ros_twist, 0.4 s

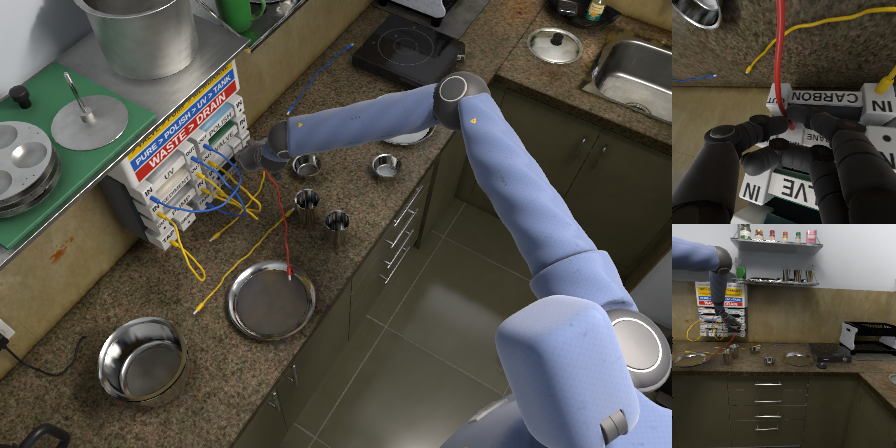R 1122 -248 203, 72 -14 -68, 4 99 -16, 0, tips 0 -6 167, 15 11 173, -15 -25 119. Base. Camera 128 312 1502, 41 -38 -83, -67 -74 0

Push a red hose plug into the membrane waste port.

twist: {linear: {x: -0.016, y: -0.003, z: 0.002}, angular: {x: 0.00, y: 0.00, z: 0.00}}
gripper: {position: 0.000}
thumb: {thumb_x: 0.000, thumb_y: 0.000, thumb_z: 0.003}
index: {index_x: 0.000, index_y: 0.000, index_z: 0.000}
middle: {middle_x: 0.000, middle_y: 0.000, middle_z: 0.000}
cmd_vel: {linear: {x: 0.001, y: 0.000}, angular: {z: 0.002}}
